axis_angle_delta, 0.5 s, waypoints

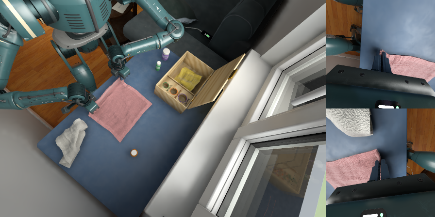R 338 -216 771, 1 1 -100, -98 -22 -1, 4. L 271 14 772, 0 1 -100, 98 21 1, 3. Base. Camera 693 -198 1576, -15 33 -93, 64 75 17

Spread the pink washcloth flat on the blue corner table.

right position: -0.8 -0.5 -0.1; rotation: -0.99 -0.12 -0.07 0.5; gripper: 2.6
left position: -0.7 0.1 0.0; gripper: 2.4
base: 0.0 0.0 0.0
